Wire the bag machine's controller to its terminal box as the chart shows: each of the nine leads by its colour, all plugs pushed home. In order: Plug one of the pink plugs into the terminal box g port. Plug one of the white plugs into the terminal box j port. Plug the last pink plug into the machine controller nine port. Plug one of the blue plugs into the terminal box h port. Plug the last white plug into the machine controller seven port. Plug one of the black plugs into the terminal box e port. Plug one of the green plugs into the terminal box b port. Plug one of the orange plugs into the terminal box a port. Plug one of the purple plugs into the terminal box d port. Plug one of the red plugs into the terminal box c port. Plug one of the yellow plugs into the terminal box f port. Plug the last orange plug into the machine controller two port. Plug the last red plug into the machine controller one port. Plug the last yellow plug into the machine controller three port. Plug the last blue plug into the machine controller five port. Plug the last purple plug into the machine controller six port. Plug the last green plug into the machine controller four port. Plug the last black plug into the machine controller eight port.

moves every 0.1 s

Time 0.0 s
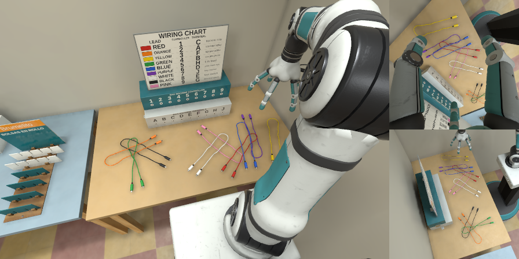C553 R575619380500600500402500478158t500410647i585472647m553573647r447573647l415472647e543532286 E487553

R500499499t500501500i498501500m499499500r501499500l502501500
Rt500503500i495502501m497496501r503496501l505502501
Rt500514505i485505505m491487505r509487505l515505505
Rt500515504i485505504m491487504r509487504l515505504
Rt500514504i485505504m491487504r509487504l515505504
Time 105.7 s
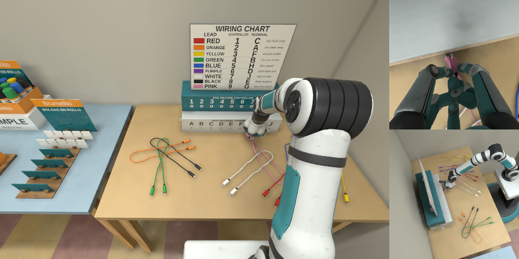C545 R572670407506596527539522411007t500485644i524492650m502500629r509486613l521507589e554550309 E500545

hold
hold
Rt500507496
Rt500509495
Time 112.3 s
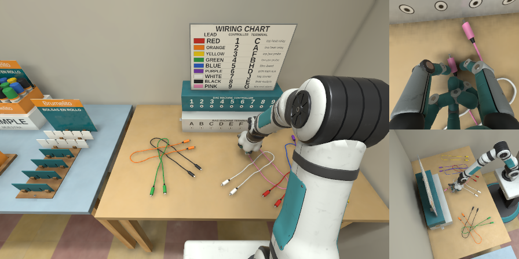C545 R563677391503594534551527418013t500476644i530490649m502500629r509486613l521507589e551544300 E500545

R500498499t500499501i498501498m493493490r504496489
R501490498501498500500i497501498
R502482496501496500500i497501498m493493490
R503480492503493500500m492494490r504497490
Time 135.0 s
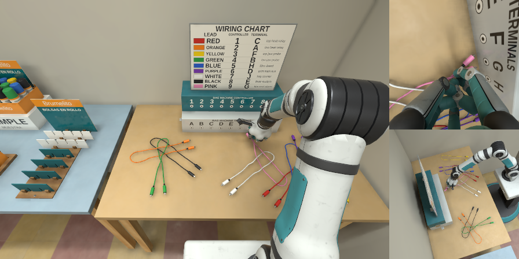C545 R574670400501596529596491528009t500523610i511495647m507510647r502498627l521510584e556547304 E500545

R500499512498500500500
R500499513498500500500
R500498511
R501498507499500500500
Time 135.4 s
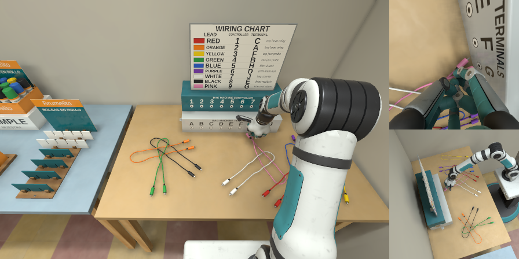C545 R574670405501597526596492528009t500523609i511495647m507510647r502498627l521510584e556550308 E500545

R501499504
R500499502
R500499502501499500500
R501498502503499500500
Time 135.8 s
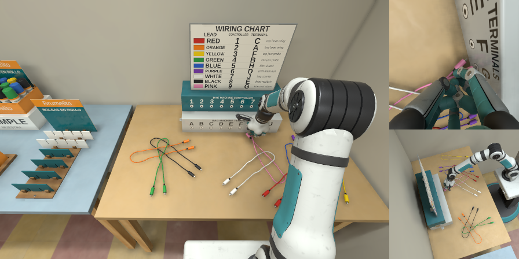C545 R574670407501597525596492529009t500523610i511495647m506510646r502498627l521510584e557550309 E500545

R501499502504500500500
R500499502504500500500
R500499502503500500500
R501498502503500500500
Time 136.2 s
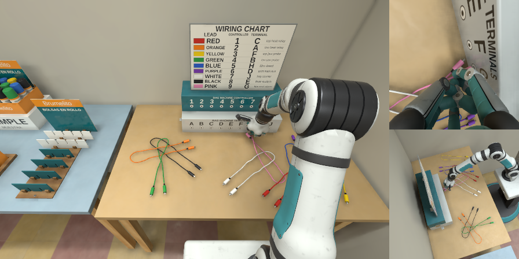C545 R574670408501595530595491528008t500523608i509495646m504509646r502498627l521510584e556550309 E500545

R501498502503500500500
Rt500505490i505503502m505501502
Rt500505491i508505503m509502503
R500499501501500500500i511507504m512503504
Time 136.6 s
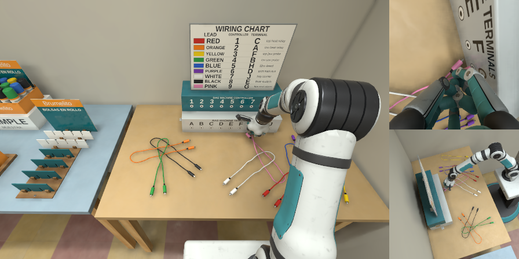C545 R574669409501595532595490528009t500523610i509494646m504510646r502498627l521510584e556550308 E500545

Ri513507504m514502504
Ri513507504m515502504
Rt500504490i513507503m514500503
hold
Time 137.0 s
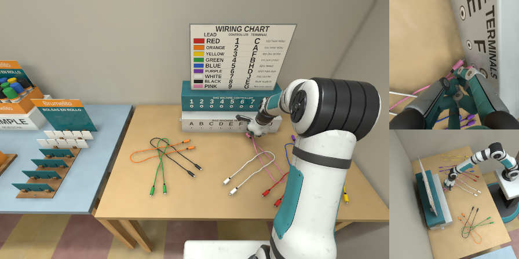C545 R574670408501595532595490528011t500523609i513496647m508512648r502498627l521510584e556550309 E500545

hold
Rt500505491i506498500m504505500
Ri506498500
Rt500505491m503506500
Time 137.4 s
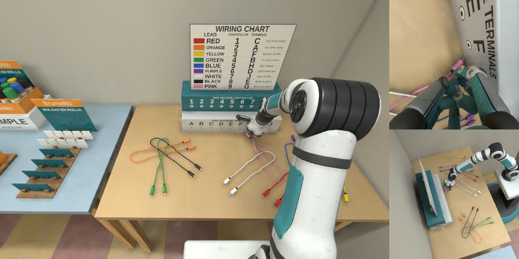C545 R574669409501595532595490528012t500523609i514494646m508513646r502498627l521510584e556550308 E500545

Rt500505491i507500500m505505500
Ri508501500m506504500
Ri508499500m506505500r506492489
Ri506498501m504504501
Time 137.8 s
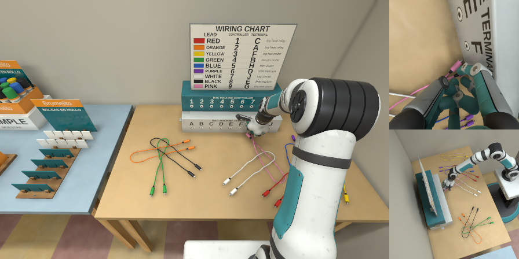C545 R574669409501595533595490528017t500523611i522494646m514518646r502497627l521510584e556550308 E500545

Ri503498501
Rm500501500
hold
Rl499497509
hold
R501499498
R501499493
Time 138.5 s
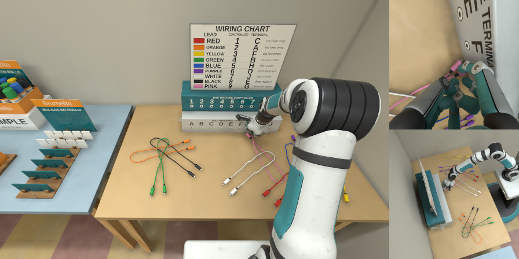C545 R574669409501595533595490528019t500523610i525492647m515521647r502497627l521510584e556549308 E500545

R500500489
R499503491
R499507495
R500507500
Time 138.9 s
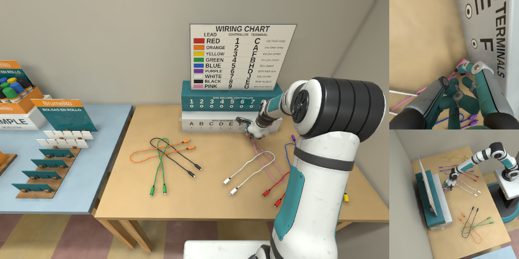C545 R574671406501595533595490528019t500523609i525492647m515521647r502497627l521510584e556549307 E500545

R501503503
R501500503
hold
hold
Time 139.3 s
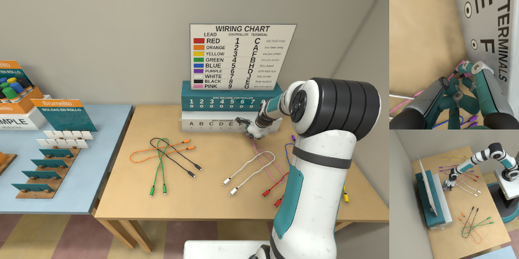C545 R574672407501595533595490528019t500523610i525492647m515521647r502497627l521510584e557550308 E500545

hold
Ri494502500m496495500
hold
R500499499i494502500m496495500
Ri494502500m496494500
